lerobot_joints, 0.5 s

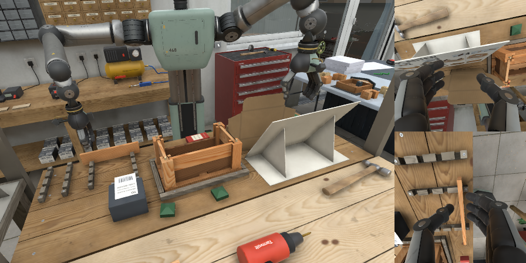R joints 110 80 -128 110 -72 -2 -76, 403 -464 983, 0 1 -100, -97 -25 0, 23, tips 0 -21 145, 23 19 147, 0 19 147, -23 19 147. L joints 138 45 -142 95 -73 30 -141, 541 382 1191, 0 0 -100, 0 -100 0, 64, tips 0 42 145, 23 -40 147, 0 -40 147, -23 -40 147. Torso joints 854. Base. Camera 1257 -44 1498, -86 7 -51, 10 99 -4
{"right_j1.pos": 110.0, "right_j2.pos": 80.2, "right_j3.pos": -127.6, "right_j4.pos": 110.4, "right_j5.pos": -71.8, "right_j6.pos": -2.5, "right_j7.pos": -75.6, "right_grip.pos": 18, "right_thumb_x.pos": 0.0, "right_thumb_y.pos": -21.5, "right_thumb_z.pos": 145.3, "right_index_x.pos": 23.0, "right_index_y.pos": 19.1, "right_index_z.pos": 146.9, "right_middle_x.pos": 0.0, "right_middle_y.pos": 19.3, "right_middle_z.pos": 147.2, "right_ring_x.pos": -23.0, "right_ring_y.pos": 19.5, "right_ring_z.pos": 146.7, "left_j1.pos": 137.7, "left_j2.pos": 45.3, "left_j3.pos": -142.1, "left_j4.pos": 94.7, "left_j5.pos": -73.2, "left_j6.pos": 30.1, "left_j7.pos": -141.0, "left_grip.pos": 51, "left_thumb_x.pos": 0.0, "left_thumb_y.pos": 41.9, "left_thumb_z.pos": 144.8, "left_index_x.pos": 23.0, "left_index_y.pos": -39.5, "left_index_z.pos": 146.8, "left_middle_x.pos": 0.0, "left_middle_y.pos": -39.5, "left_middle_z.pos": 146.8, "left_ring_x.pos": -23.0, "left_ring_y.pos": -39.5, "left_ring_z.pos": 146.8, "t1.pos": 854.4, "forward.pos": 0.0, "left.pos": 0.0, "turn_left.pos": 0.0}

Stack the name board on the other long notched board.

{"right_j1.pos": 109.9, "right_j2.pos": 80.7, "right_j3.pos": -127.6, "right_j4.pos": 110.0, "right_j5.pos": -71.8, "right_j6.pos": -2.7, "right_j7.pos": -76.5, "right_grip.pos": 19, "right_thumb_x.pos": 0.0, "right_thumb_y.pos": -21.4, "right_thumb_z.pos": 145.4, "right_index_x.pos": 23.0, "right_index_y.pos": 19.2, "right_index_z.pos": 146.9, "right_middle_x.pos": 0.0, "right_middle_y.pos": 19.4, "right_middle_z.pos": 147.2, "right_ring_x.pos": -23.0, "right_ring_y.pos": 19.8, "right_ring_z.pos": 146.7, "left_j1.pos": 137.8, "left_j2.pos": 45.3, "left_j3.pos": -142.1, "left_j4.pos": 94.8, "left_j5.pos": -73.3, "left_j6.pos": 30.1, "left_j7.pos": -141.0, "left_grip.pos": 51, "left_thumb_x.pos": 0.0, "left_thumb_y.pos": 41.5, "left_thumb_z.pos": 144.8, "left_index_x.pos": 23.0, "left_index_y.pos": -39.9, "left_index_z.pos": 146.9, "left_middle_x.pos": 0.0, "left_middle_y.pos": -39.9, "left_middle_z.pos": 146.9, "left_ring_x.pos": -23.0, "left_ring_y.pos": -39.9, "left_ring_z.pos": 146.9, "t1.pos": 854.4, "forward.pos": 0.0, "left.pos": -0.1, "turn_left.pos": 0.0}
